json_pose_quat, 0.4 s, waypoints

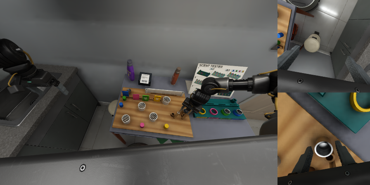R 388 -393 42, 0 1 -100, -72 -69 0, 54. L 415 394 338, 0 0 -100, 4 100 0, 110. Base. Camera 122 -6 711, 57 -4 -82, -8 -100 0
{"right": {"position": [0.388, -0.393, 0.042], "rotation": [0.002, -0.919, 0.394, 0.002], "gripper": 0.054}, "left": {"position": [0.415, 0.394, 0.338], "rotation": [0.000, -0.022, -1.000, -0.001], "gripper": 0.110}, "base": [0.000, 0.000, 0.000]}

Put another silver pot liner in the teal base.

{"right": {"rotation": [-0.002, -0.919, 0.395, 0.000], "gripper": 0.014}, "left": {"position": [0.415, 0.395, 0.337]}}
